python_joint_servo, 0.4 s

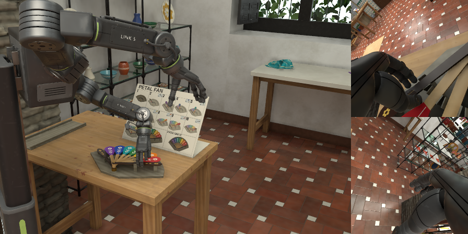R joints 45 132 -49 128 111 -39 6, 336 -452 1299, 0 0 -100, 100 0 0, 81, tips 13 -10 103, 18 89 104, 3 90 105, -11 90 102, -24 88 86. L joints 38 12 -69 68 -101 67 98, 391 -47 893, 0 -2 -100, 53 85 -1, 19, tips 13 -23 105, 20 -55 106, 5 -55 105, -8 -34 55, -18 -33 49. Torso joints 929. Base. Camera -235 -1300 1639, 50 79 -36, 85 -53 2
right.servo_j([0.788, 2.296, -0.861, 2.232, 1.944, -0.687, 0.097])
right.gripper.move(0.081)
right.move_thumb(0.013, -0.010, 0.103)
right.move_index(0.018, 0.089, 0.104)
right.move_middle(0.003, 0.090, 0.105)
right.move_ring(-0.011, 0.090, 0.102)
right.move_little(-0.024, 0.088, 0.086)
left.servo_j([0.665, 0.201, -1.209, 1.191, -1.767, 1.164, 1.711])
left.gripper.move(0.019)
left.move_thumb(0.013, -0.023, 0.105)
left.move_index(0.020, -0.055, 0.106)
left.move_middle(0.005, -0.055, 0.105)
left.move_ring(-0.008, -0.034, 0.055)
left.move_little(-0.018, -0.033, 0.049)
torso.move(0.929)
base.move(0.000, 0.000, 0.000)

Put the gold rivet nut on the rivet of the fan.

left.servo_j([0.696, 0.248, -1.200, 1.328, -1.767, 1.212, 1.815])
left.gripper.move(0.020)
left.move_ring(-0.008, -0.033, 0.056)
left.move_little(-0.018, -0.033, 0.050)
